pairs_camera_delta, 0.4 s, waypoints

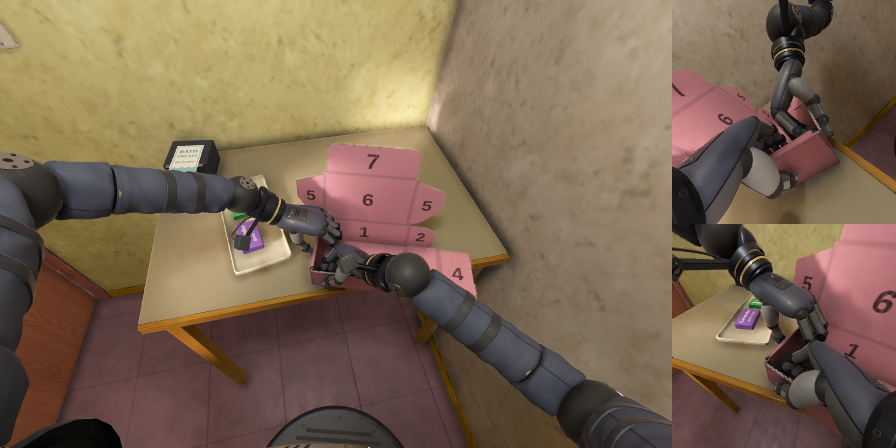R -22 121 667, -55 62 57, -20 -75 62, 0, tips 18 41 123, 24 55 125, 5 52 125, -12 48 121, -27 51 109. L -32 59 702, 29 61 73, -95 14 27, 33, tips 15 -22 124, 20 -70 125, 4 -70 125, -13 -71 121, -27 -73 109. Base. Head 3 52. Camera 1442, 0 -61 -79

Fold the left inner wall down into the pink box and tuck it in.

R: position x=-1 y=+1 z=+0 rotation rx=-0.3 ry=-0.3 rz=-0.2 grip=+1 thumb thumb_x=-2 thumb_y=+22 thumb_z=-10 index index_x=-4 index_y=-11 index_z=-4 middle middle_x=+0 middle_y=-8 middle_z=-3 ring ring_x=+0 ring_y=-1 ring_z=+0 little little_x=+0 little_y=+0 little_z=+0 | L: position x=+2 y=-6 z=-8 rotation rx=-2.7 ry=+9.2 rz=-11.6 grip=+13 thumb thumb_x=+0 thumb_y=+5 thumb_z=+0 index index_x=+1 index_y=-7 index_z=+0 middle middle_x=+0 middle_y=-7 middle_z=+0 ring ring_x=+0 ring_y=-6 ring_z=+1 little little_x=+0 little_y=-6 little_z=+0 | base forward=+0 left=+0 turn_left=+0.0
